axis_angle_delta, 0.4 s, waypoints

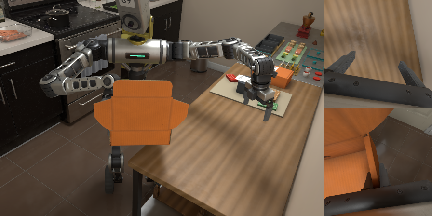R 498 -117 972, 45 0 -89, 1 -100 1, 9. L 507 468 1089, -12 18 -98, 94 35 -5, 110. Base. Camera 1374 -56 1684, -82 13 -56, 11 99 7

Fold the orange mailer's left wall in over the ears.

right position: 0.0 0.0 0.0; rotation: 0.97 -0.12 -0.21 0.1; gripper: 0.0
left rotation: 0.04 -0.98 -0.18 0.1
base: 0.0 0.0 -14.2
